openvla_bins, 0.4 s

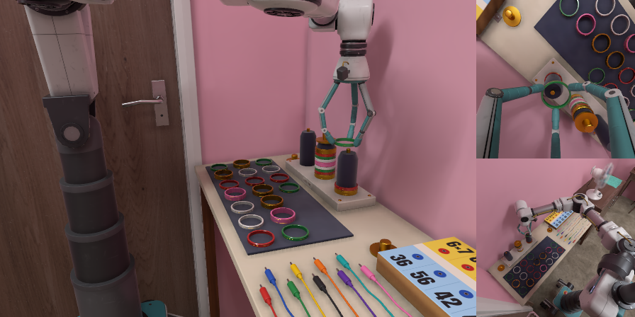R 272 -48 879, 3 95 32, -49 -27 83, 53, tips 0 -32 199, 29 17 199, -29 17 199. Base. Camera 416, -4 -95 -32

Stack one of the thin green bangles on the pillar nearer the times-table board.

129 129 128 128 128 128 56 128 128 128 128 128 128 128 128 128 128 128 128
